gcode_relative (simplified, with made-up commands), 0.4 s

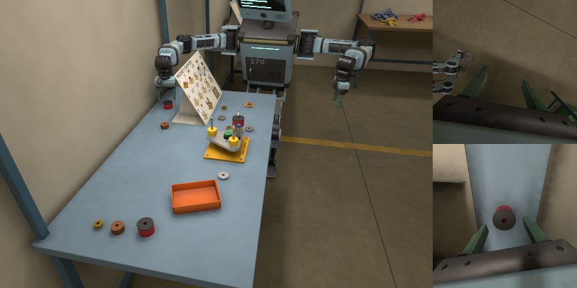R 621 -481 62, 0 -1 -100, 30 -95 1, 74. L 465 442 80, 0 0 -100, 98 22 0, 74. Base. Camera 2021 228 774, -80 -24 -56, -28 96 -1

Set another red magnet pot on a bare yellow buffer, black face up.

T1 G91 G1 X0.0 Y0.0 Z-5.1
